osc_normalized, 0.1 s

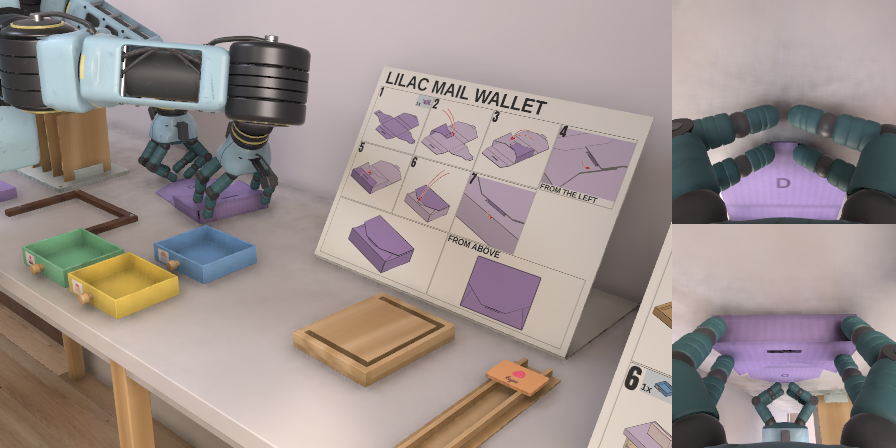R 429 -143 32, 9 46 -88, -98 20 0, 92, tips 19 -54 131, 19 54 131, -19 54 131, -19 -54 131. L 473 73 -1, 1 4 -100, 98 -20 0, 5, tips 19 11 109, 19 -11 109, -19 -15 112, -19 15 112. Base. Camera -409 -1157 521, 68 63 -38, 68 -73 0

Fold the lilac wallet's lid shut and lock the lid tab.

[0.000, 0.000, 0.000, 0.000, 0.000, 0.000, -0.63, 0.000, 0.000, 0.000, 0.000, 0.000, 0.000, 0.000, 0.000, 0.000, 0.000, 0.000, 0.000, -0.003, -0.010, 0.048, 0.066, -0.013, 0.000, 0.90, 0.000, 0.000, 0.000, 0.000, 0.000, 0.000, 0.000, 0.000, 0.000, 0.000, -0.007, -0.003, 0.000, 0.000, 0.000]
